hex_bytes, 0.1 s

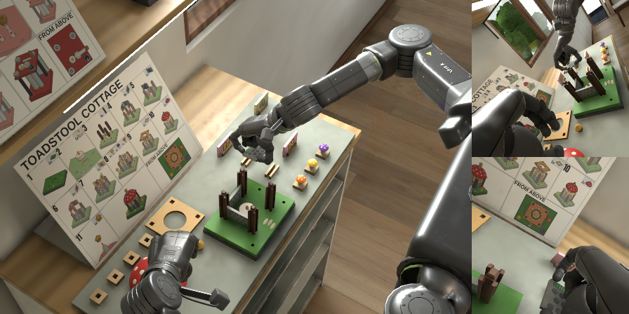R 33 1074 921, -5 99 -14, -82 4 58, 23, tips 16 21 106, 17 73 108, 6 45 62, -10 42 56, -22 42 51. L -96 972 573, 4 95 31, -12 31 -94, 18, tips 15 -31 124, 24 -65 125, 6 -65 125, -10 -40 65, -21 -39 59. Base. Camera 2014, 0 76 65, 100 0 0

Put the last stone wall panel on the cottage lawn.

81C7E97AB86089E87CEA4800800800800800800800800800800800800800800800800800800800800800C648008008008008008008008008008008008007F980280D800800800
